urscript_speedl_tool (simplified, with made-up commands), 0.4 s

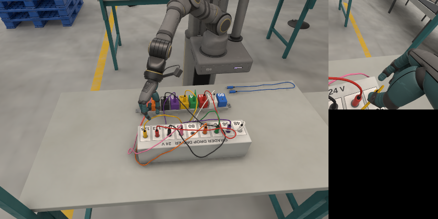R -44 540 499, 22 95 -22, -72 1 -70, 14, tips 12 21 104, 13 58 106, 6 36 63. Base. Camera 748, -1 72 69, 100 1 0

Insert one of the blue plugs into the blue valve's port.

speedl(in_tool([0.006, -0.002, 0.002, 0.00, -0.01, 0.00]), a=5)
rq_move(210)
set_thumb([0.000, 0.000, 0.000])
set_index([0.000, 0.000, 0.000])
set_middle([0.000, 0.000, 0.000])
set_base([-0.019, -0.034, -0.004])
